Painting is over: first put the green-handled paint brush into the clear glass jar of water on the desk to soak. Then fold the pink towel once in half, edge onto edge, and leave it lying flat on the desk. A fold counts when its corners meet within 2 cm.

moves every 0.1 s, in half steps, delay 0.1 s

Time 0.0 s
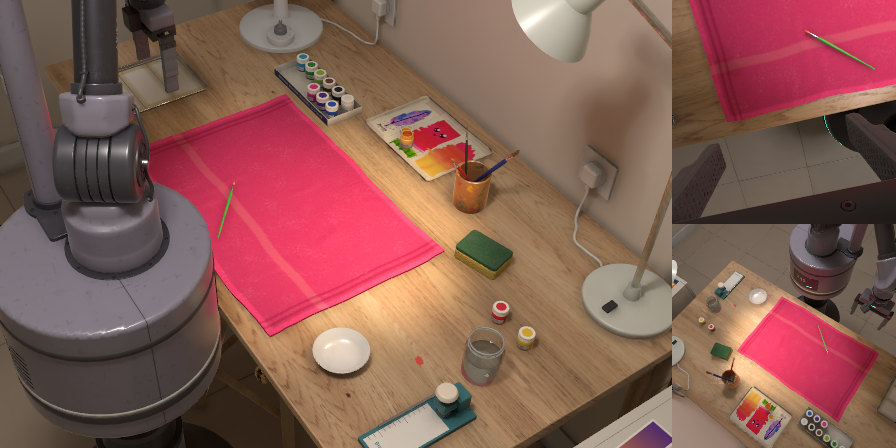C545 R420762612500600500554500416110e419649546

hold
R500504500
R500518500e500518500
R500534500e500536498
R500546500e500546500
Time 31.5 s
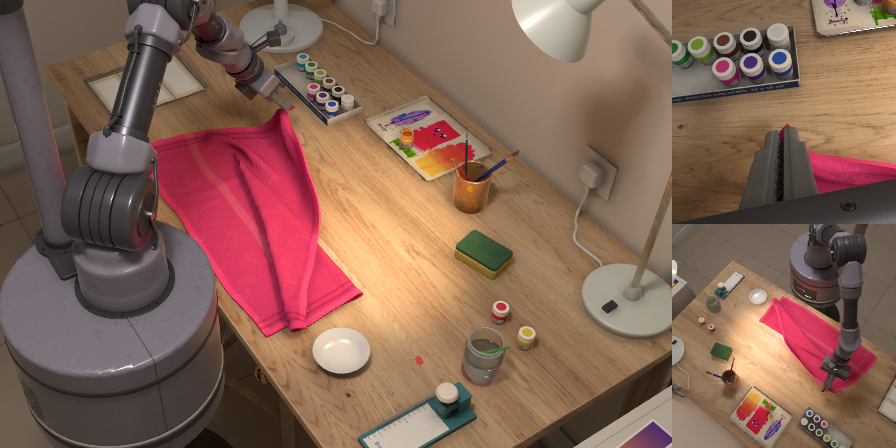C545 R477809652545582536562501421004e434697573

R423442470498518502500
R419450468498518500500
R411464467498516500500
R407476470498516500500
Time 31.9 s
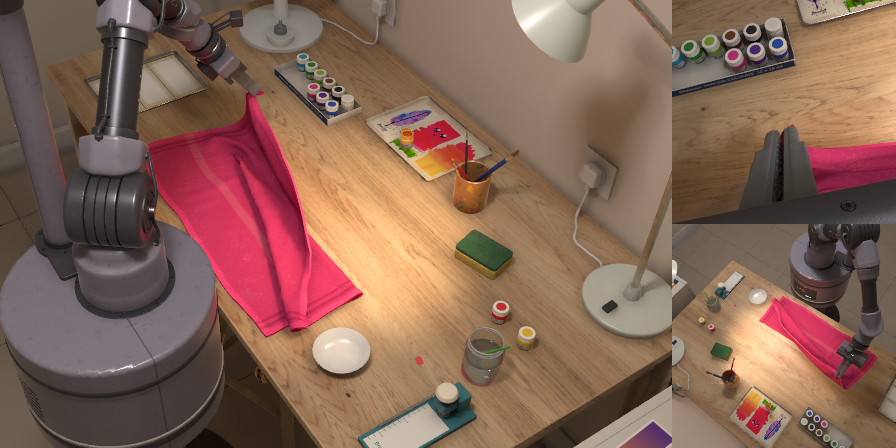C545 R461796646549582530551500414003e423687566

R404498476498518500500
R402518482498518500500
R405534488500518500500
R408544491500518500500
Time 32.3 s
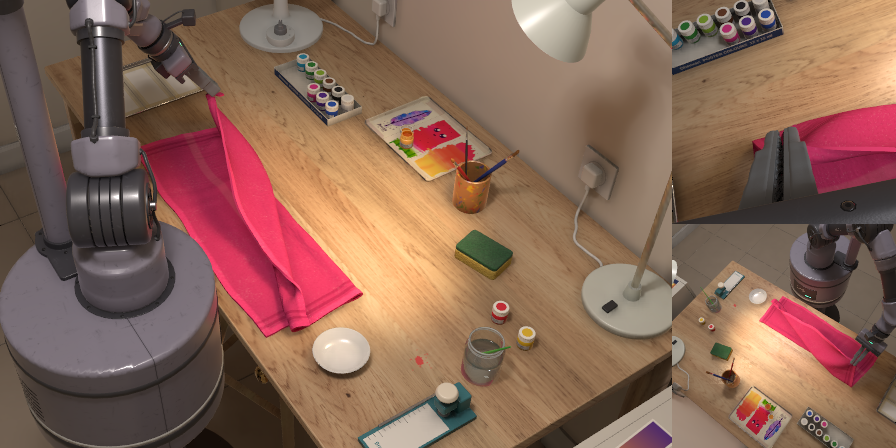C545 R437795641554581522539500408003e408688567

R414554493500516498500
R420562494500514498500
R430568493502514500500
R442572495502514500500
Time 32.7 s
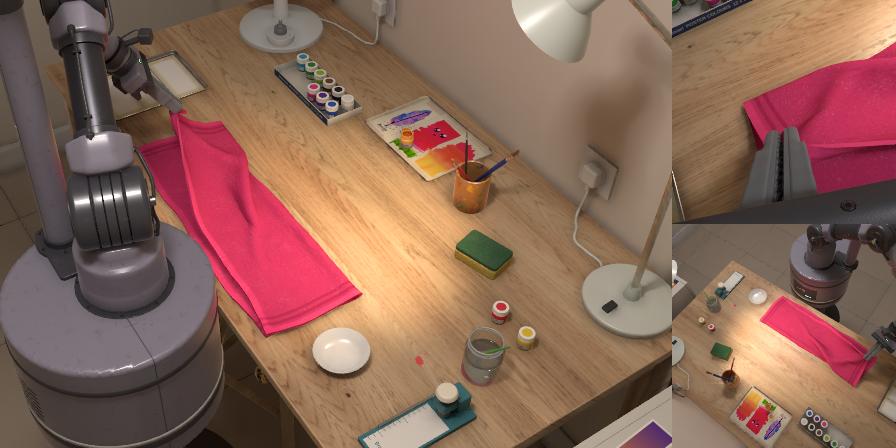C545 R419807640558580515527499404003e396701573

R458570497502512498500
R474564499502508500500
R486550498
R496536500
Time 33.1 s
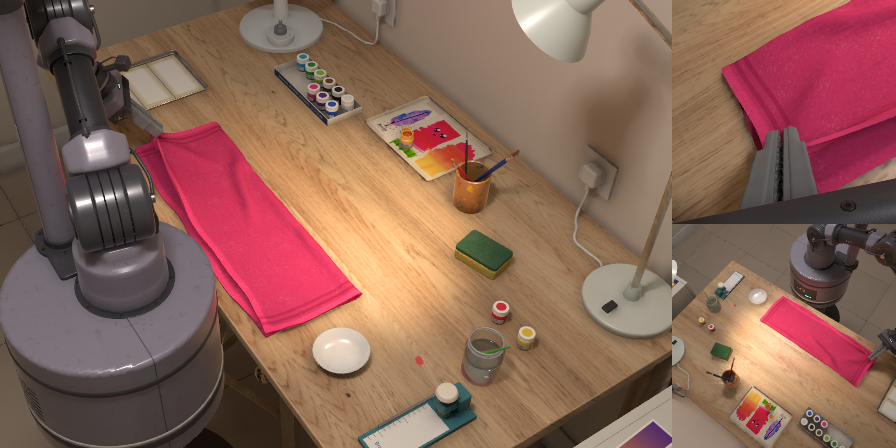C545 R411821639560579511519500402003e391711577

R500520502
R500508500500500500500
hold
hold
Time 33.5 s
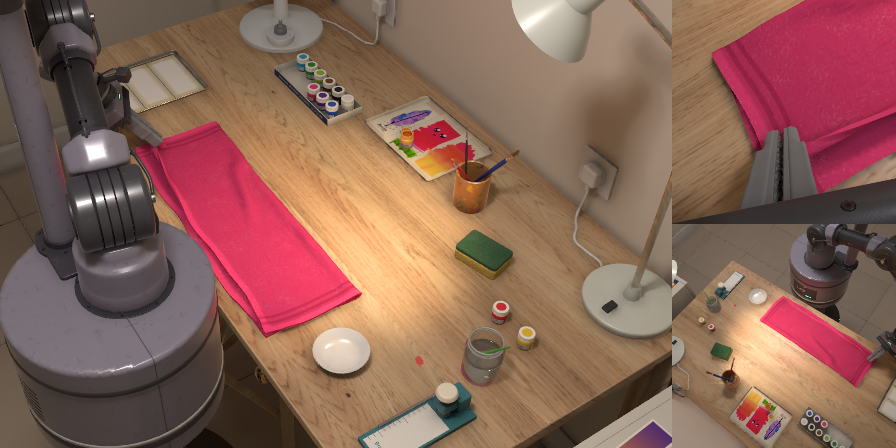C545 R411826639559580512519500402003e390715579

R500498502500500500540
R500500500500500500540
R500500500500500500540
R500500500500500500540
R502500500500500500528
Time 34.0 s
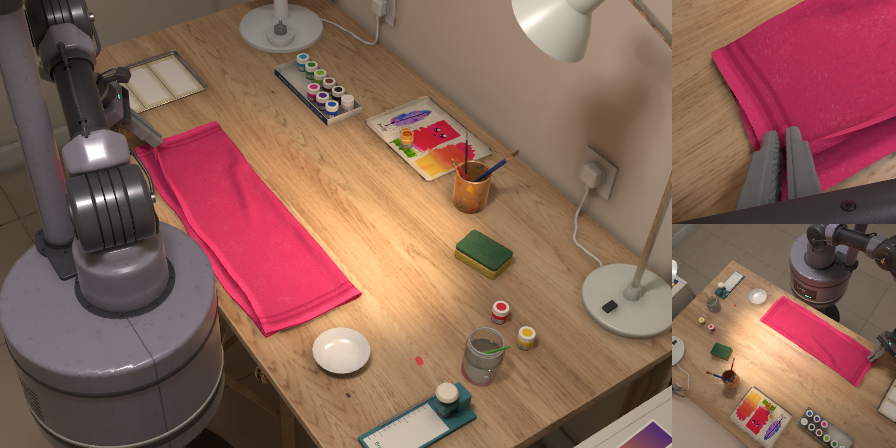C545 R411826639559580512519500402029e390715579

hold
R500496500
R498478500
R496460500500500504500
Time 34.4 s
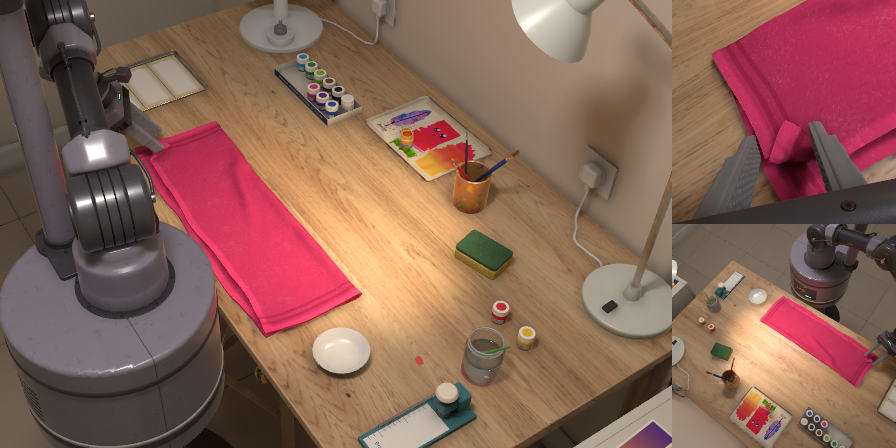C545 R411825639559580512519500402046e390713578

R490452499496500514500
R486452496495500522500
R481454494493502527500
R474452495492502529500
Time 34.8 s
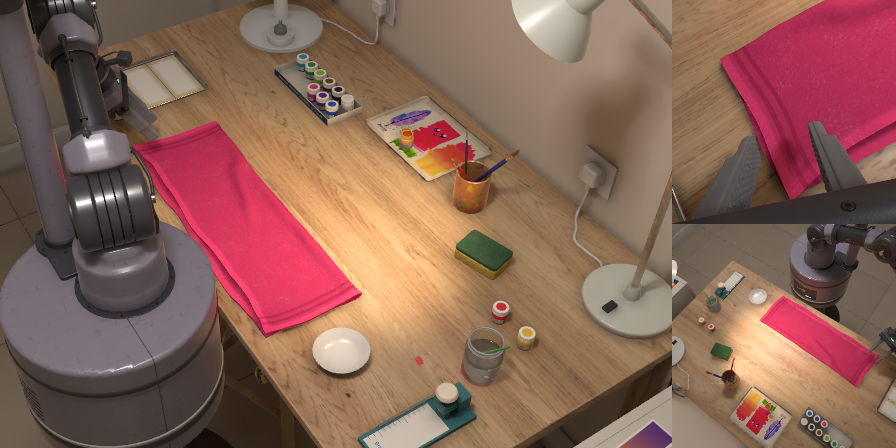C545 R409816639552585511520500402046e393705575

R472456497495500528500
R474462495495500526500
R478470495494500519500
R482476496496500516500
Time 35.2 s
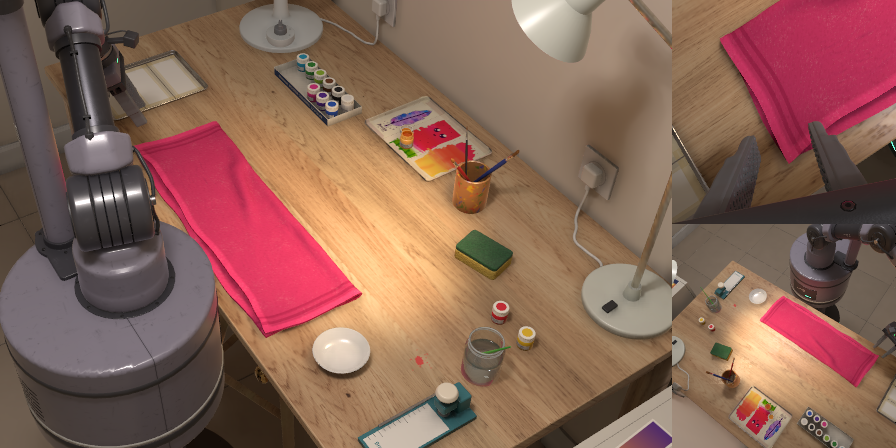C545 R403805637532595507519500402046e399695570

R490488499497500510500
R498496500
hold
hold
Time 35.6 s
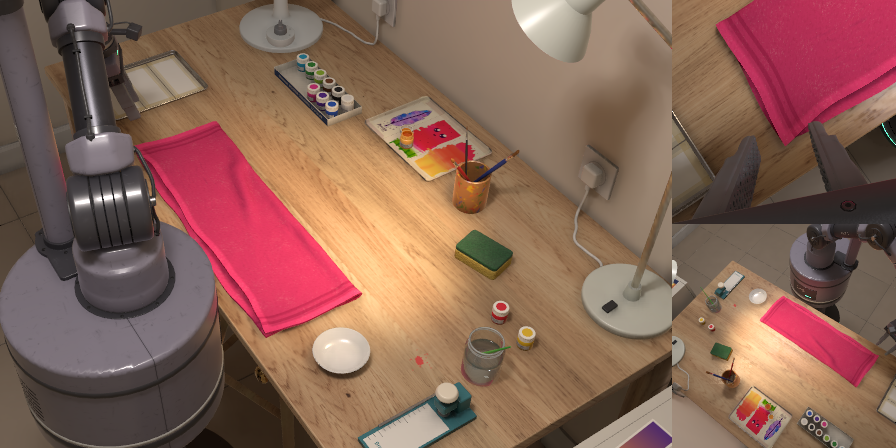C545 R401803637527596505520500402046e400693570

hold
hold
hold
hold
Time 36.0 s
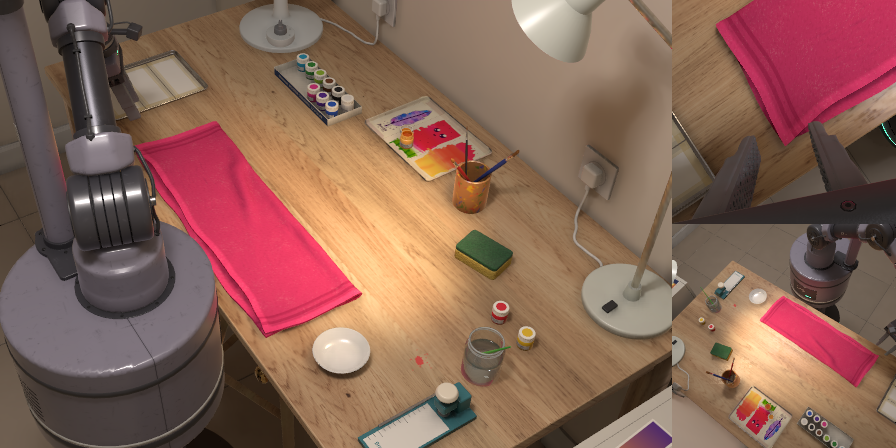C545 R401803637527596505519500402046e400694570

hold
hold
hold
hold
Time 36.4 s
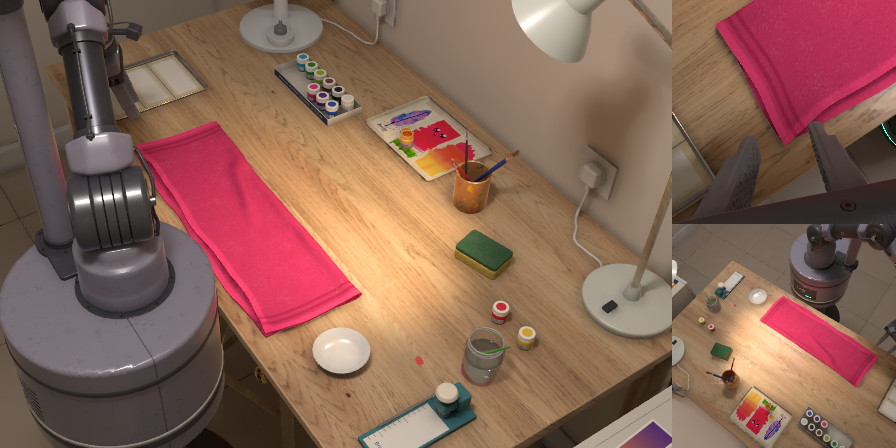C545 R401803637527596505519500402046e400694570

done
